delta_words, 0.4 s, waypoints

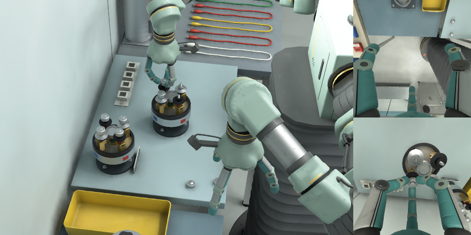R -19 1108 1290, 0 100 0, -50 0 -87, 18, tips 0 -16 146, 15 9 146, -14 9 146. L 137 937 760, 0 100 0, -40 0 92, 142, tips 0 82 147, 71 -41 147, -71 -41 147. Base. Camera 1266, 1 70 71, 100 -2 0

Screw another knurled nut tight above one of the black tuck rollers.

R right 1 down 1 ccw 13 open 1t500498500i501501500m499501500 L right 0 tipaway 0 B500500500
